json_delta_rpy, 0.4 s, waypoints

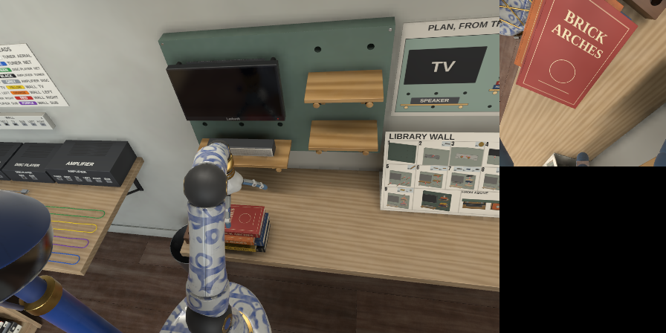R 497 64 193, 1 -1 -100, 100 1 1, 142, tips 0 -109 128, 95 55 129, -95 55 129. Base. Camera -201 -319 1186, 63 27 -73, 20 -96 -18

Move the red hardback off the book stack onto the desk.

{"arm": {"position": {"x": 0.7, "y": 3.2, "z": -33.4}, "rotation": {"roll": 0.0, "pitch": 0.0, "yaw": -0.2}, "thumb": {"thumb_x": 0.0, "thumb_y": 5.6, "thumb_z": 4.8}, "index": {"index_x": -5.5, "index_y": -3.3, "index_z": 4.4}, "middle": {"middle_x": 5.3, "middle_y": -3.2, "middle_z": 4.2}}, "base": {"forward": 0.0, "left": -0.2, "turn_left": 0.0}}
